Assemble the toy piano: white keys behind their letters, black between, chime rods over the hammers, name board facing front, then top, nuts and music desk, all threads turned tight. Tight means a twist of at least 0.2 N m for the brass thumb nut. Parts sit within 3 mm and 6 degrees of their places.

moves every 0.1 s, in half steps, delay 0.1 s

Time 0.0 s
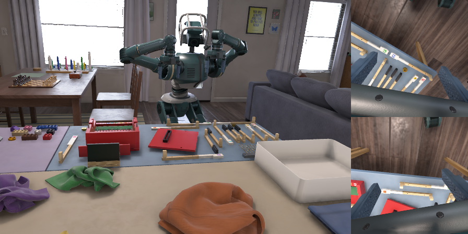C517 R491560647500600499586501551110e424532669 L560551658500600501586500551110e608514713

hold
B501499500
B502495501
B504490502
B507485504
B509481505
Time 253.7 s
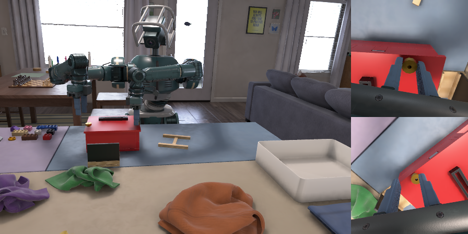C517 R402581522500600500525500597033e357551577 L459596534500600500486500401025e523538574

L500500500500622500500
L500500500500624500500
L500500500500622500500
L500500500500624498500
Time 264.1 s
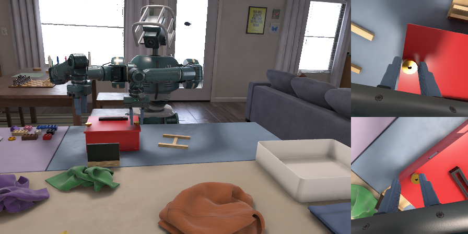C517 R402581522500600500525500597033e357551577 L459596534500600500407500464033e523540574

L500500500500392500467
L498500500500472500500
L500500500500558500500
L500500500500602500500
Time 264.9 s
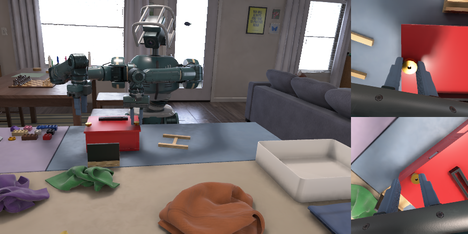C517 R402581522500600500525500597033e357551577 L459596534500600499405500530025e523541573

L500500500500612498500
L500500500500612498500
L500500500500612498500
L502500500500612498500
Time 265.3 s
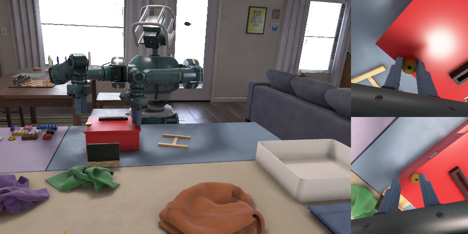C517 R402581522500600500525500597033e357551577 L459597534500600500455500590025e524543573

L502500500500612498500
L502500500500614498500
L502500500500614498500
L502500500500614498500
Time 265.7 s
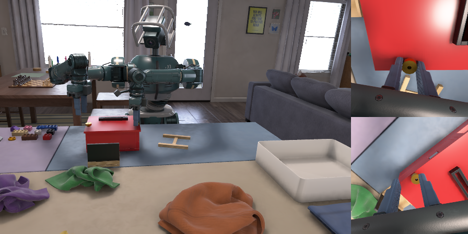C517 R402581522500600500525500597033e357551577 L459597534500600500525500597025e524544573

L502500500500612498500
L502500500500612498500
L502500500500606498500
L500500500500568498500
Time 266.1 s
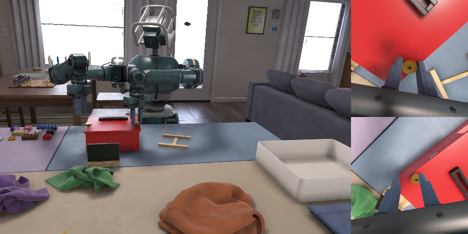C517 R402581522500600500525500597033e357551577 L459597534500600500586500551025e524544573

L500500500500528500500
hold
hold
L502500500500522500500
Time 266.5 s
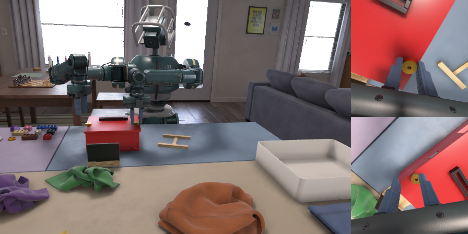C517 R402581522500600500525500597033e357551577 L459597534500600500592500540025e524545573

L500500500500544498500
L500500500500556498500
L500500500500554500500
L500500500500534500500
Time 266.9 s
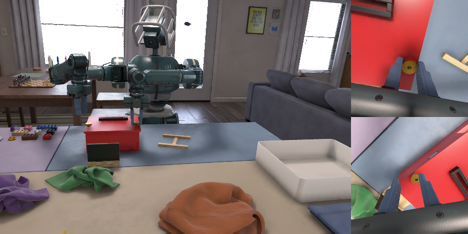C517 R402581522500600500525500597033e357551577 L459597534500600500600500506025e524545573

hold
L500500500500502500500
hold
hold
L500500500500522500500
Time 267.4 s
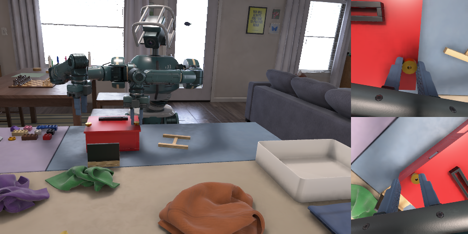C517 R402581522500600500525500597033e357551577 L459597534500600500600500500025e524545573

L500500500500544500500
L500500500500554498500
L500500500500550498500
L500500500500534500500
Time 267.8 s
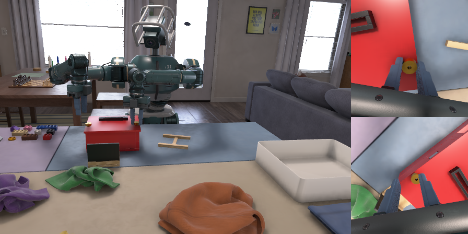C517 R402581522500600500525500597033e357551577 L459597534500600500596500471025e524545573

hold
hold
hold
L500500500500518500500
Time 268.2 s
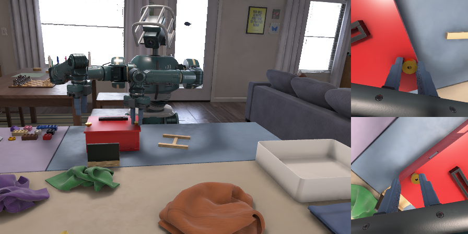C517 R402581522500600500525500597033e357551577 L459597534500600500592500461025e524545573

L500500500500536498500
L500500500500544498500
L500500500500542500500
L500500500500526500500
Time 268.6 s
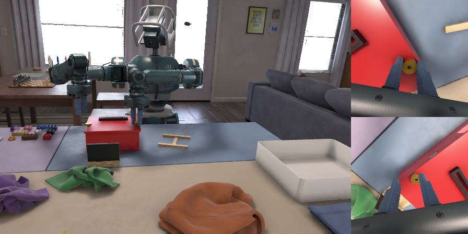C517 R402581522500600500525500597033e357551577 L459597534500600500580500440024e524545573

L500500500500510500500
hold
hold
L500500500500458500510
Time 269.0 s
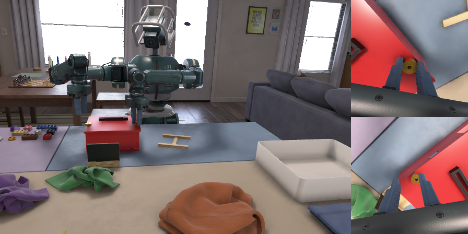C517 R402581522500600500525500597033e357551577 L459597534500600500575500434023e524545573

L500500500500414500500
L500500500500394502500
L500500500500394502500
L500500500500392500500
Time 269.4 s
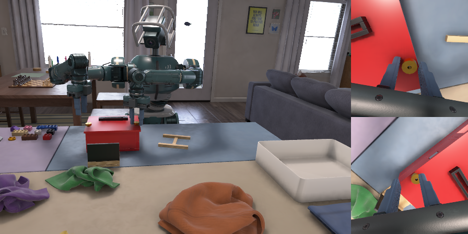C517 R402581522500600500525500597033e357551577 L459597534500600500599500486033e524545573

L500500498500390500500
L500500498500392502500
L500500500500408502467
L500500500500484500500
